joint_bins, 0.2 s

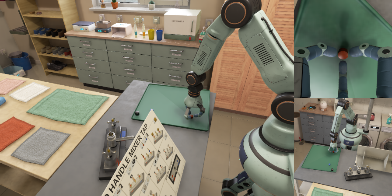R joints 22 31 126 6 18 -37, 354 -148 14, 0 0 -100, 98 17 0, 27, tips 0 -21 133, 19 11 133, -19 11 133. Torso joints 312. Base. Camera 262 685 738, 32 -75 -59, -93 -36 -5

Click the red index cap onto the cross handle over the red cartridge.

128 131 127 129 125 127 48 128 128 128 128 128 128 128 128 128 128 128 128 128
